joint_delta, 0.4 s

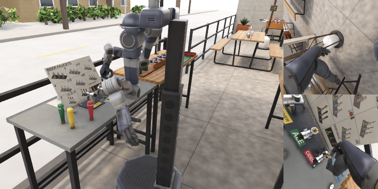R joints 42 32 -78 104 14 -104 24, 399 -163 125, -36 -32 -88, 90 12 -41, 2, tips 18 33 107, 19 57 107, 6 43 67, -10 42 60, -21 41 54. L joints -2 2 93 114 -32 -100 -28, -28 462 138, -58 -43 -69, 5 -87 49, 96, tips 15 12 123, 21 -106 124, 4 -106 125, -13 -107 122, -28 -104 102. Torso joints 735. Base. Camera -269 1202 682, 26 -87 -42, -96 -30 3

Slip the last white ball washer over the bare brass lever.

R510490489492490515497498t500502499i501497499m500501500r500500500l501500500 L500500500500499500500500 B500500500
